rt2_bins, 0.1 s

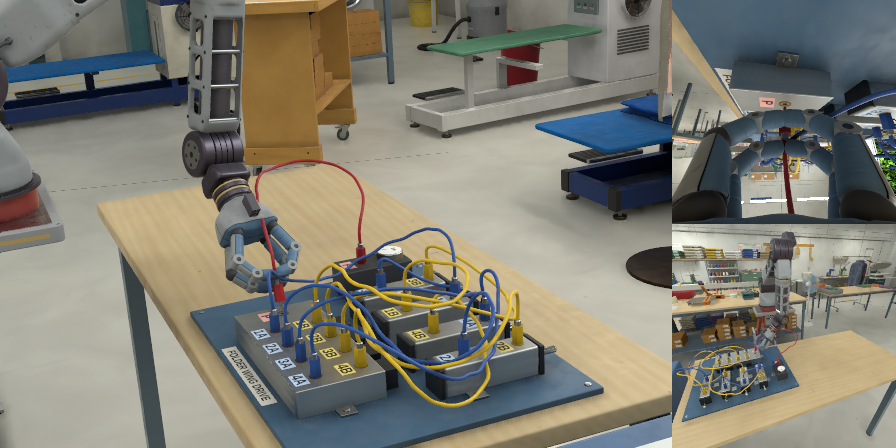R 560 -180 80, 11 -73 -68, 98 18 -3, 0, tips 18 -4 131, 18 4 132, -18 8 130, -18 -8 130. Base. Camera 151 -1615 661, 32 89 -31, 93 -36 -7

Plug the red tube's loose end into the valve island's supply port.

0 128 127 126 128 128 128 255 128 128 128 128 128 128 128 128 128 128 128 128 128 128 128
